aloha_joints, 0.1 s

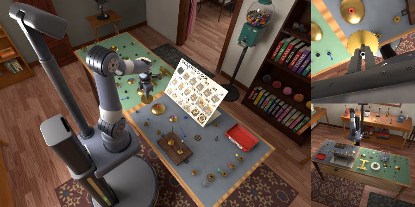R joints -21 13 111 0 57 32, 353 113 225, 0 0 -100, -18 -98 0, 11. Torso joints 577. Base. Camera -81 -568 1099, 38 52 -77, 80 -60 -1
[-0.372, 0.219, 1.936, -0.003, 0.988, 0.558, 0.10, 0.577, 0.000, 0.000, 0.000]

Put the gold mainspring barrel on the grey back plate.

[-0.373, 0.218, 1.935, -0.003, 0.990, 0.559, 0.06, 0.577, -0.002, 0.054, 0.000]
